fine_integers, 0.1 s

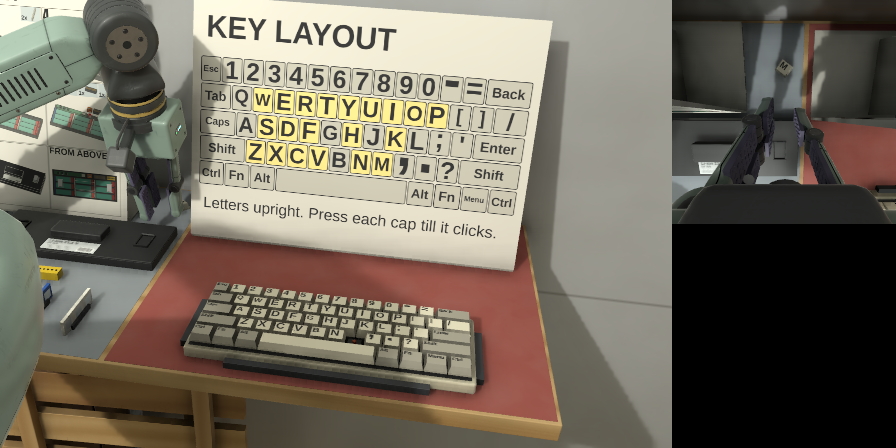R 703 -142 44, 24 -5 -97, -21 -98 0, 24. Camera -89 -306 474, 86 -7 -50, -6 -100 4
70306,-14165,4429,30752,-3237,3843,2400

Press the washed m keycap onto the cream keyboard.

70325,-14257,4475,30738,-3230,3887,2400
